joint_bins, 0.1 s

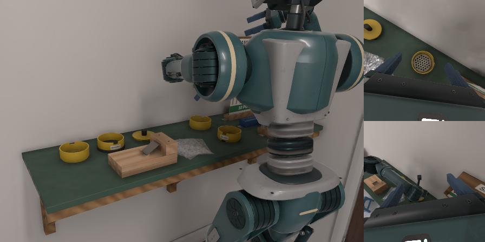R joints 66 43 -16 131 -102 87 2, 420 -130 468, 65 64 -40, 76 -54 37, 110. L joints 77 -1 -85 78 -138 104 103, 539 -19 159, 50 31 -81, 51 -86 -1, 110. Torso joints 428. Base. Camera -652 609 524, 86 -38 -35, -38 -92 5

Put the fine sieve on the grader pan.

128 128 128 128 128 128 128 255 127 120 122 112 136 123 139 255 128 128 128 128
